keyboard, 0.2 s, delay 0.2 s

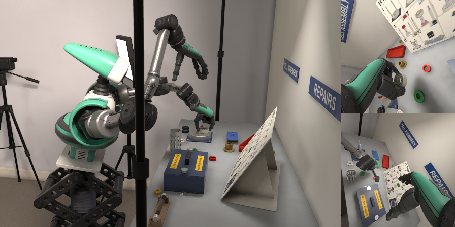R 68 206 1222, 0 100 -1, 86 0 51, 96, tips 15 -12 123, 21 106 124, 4 106 125, -13 107 122, -28 104 102. L 165 494 1462, -3 97 26, -98 1 -17, 25, tips 15 -20 124, 16 -74 125, 6 -45 65, -10 -42 57, -22 -41 52. Base. Camera 629, 0 28 96, 100 -1 0

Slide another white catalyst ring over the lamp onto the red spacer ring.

L> a28 f2 w35 q7 x15
